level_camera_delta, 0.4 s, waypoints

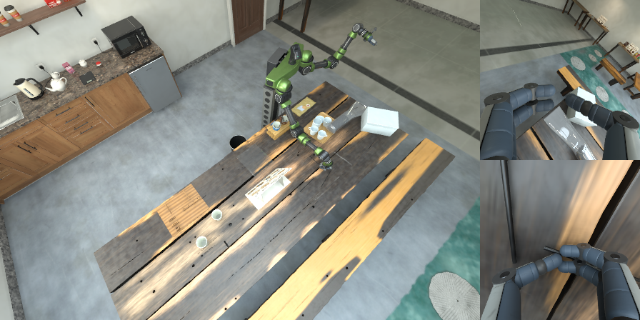R 717 1849 834, 0 100 0, -91 0 42, 0, tips 0 -6 128, 12 9 131, -12 3 129. L 1203 1251 1824, 81 51 -29, -10 -37 -92, 14, tips 0 16 129, 12 -15 131, -12 -15 131. Base. Camera 1850, -6 89 46, 100 6 0

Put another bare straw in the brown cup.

R500451500500500500501t500504498i500494497m500500500 L500500500500500500501t500501500i500500500m500500500 B500500500
